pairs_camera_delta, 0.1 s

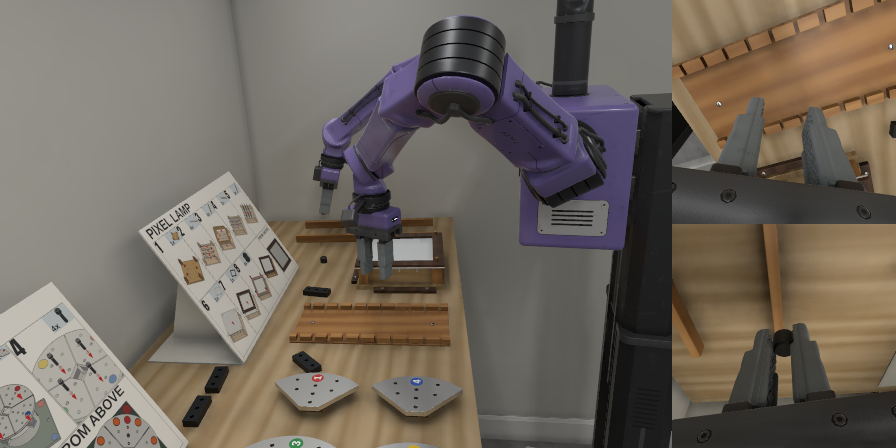R -31 -45 1435, -16 93 34, -4 34 -94, 17. L 76 85 961, 8 94 33, -77 -15 63, 34. Base. Camera 531, -8 -94 -33

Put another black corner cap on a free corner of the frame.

R: position x=+55 y=+5 z=-33 rotation rx=-1.9 ry=-20.7 rz=-7.2 grip=-17 | L: position x=+1 y=+0 z=+0 rotation rx=+0.0 ry=+0.0 rz=+0.1
